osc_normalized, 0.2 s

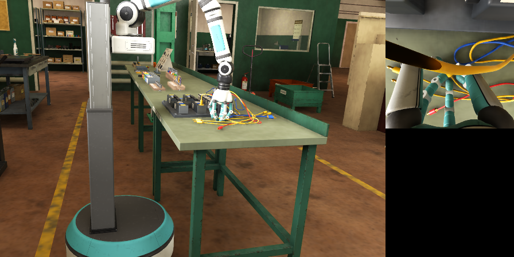R 487 -195 876, -4 6 -100, 61 -79 -7, 40, tips 0 -38 146, 13 -3 147, 14 18 147, -14 18 147, -12 -3 147. Base. Camera -78 -1717 1259, 26 93 -26, 97 -26 4

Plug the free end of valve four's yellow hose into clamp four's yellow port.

[-0.003, 0.001, 0.007, 0.000, 0.000, 0.000, 0.50, 0.000, 0.006, 0.000, 0.000, 0.000, 0.000, 0.010, 0.011, 0.002, 0.000, 0.011, -0.004, 0.000, 0.000, 0.000, 0.000, 0.000, 0.000]
